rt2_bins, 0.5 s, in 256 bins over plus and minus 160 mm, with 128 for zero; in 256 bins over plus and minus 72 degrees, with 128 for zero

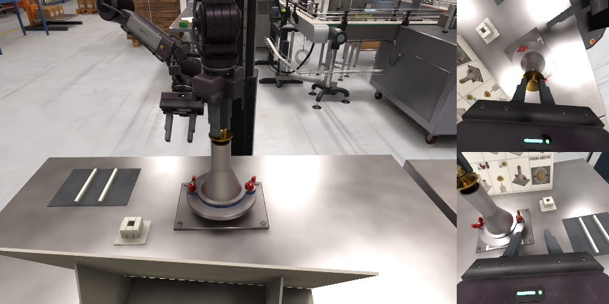R 446 -84 918, 76 6 -64, 8 -100 0, 47. L 535 42 1003, 0 0 -100, -89 46 0, 25. Base. Camera 1079 142 1296, -83 -13 -54, -15 99 0

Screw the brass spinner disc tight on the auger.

0 128 128 128 128 128 128 146 128 128 128 128 128 128 162 128 128 128
